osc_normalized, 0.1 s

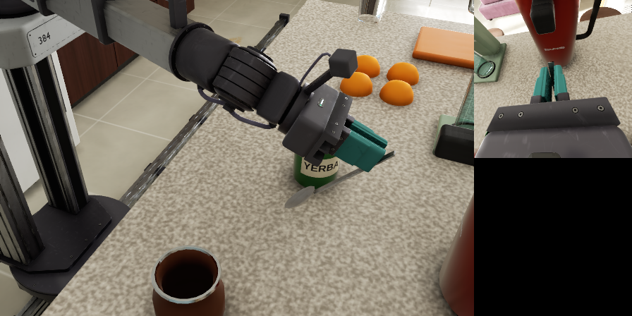R 894 -267 193, 92 4 -39, 5 -100 0, 9. Camera 927 -767 573, -31 71 -64, 92 40 0

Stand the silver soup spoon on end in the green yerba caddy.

[-0.024, 0.081, 0.069, 0.010, -0.098, 0.033, 0.99]
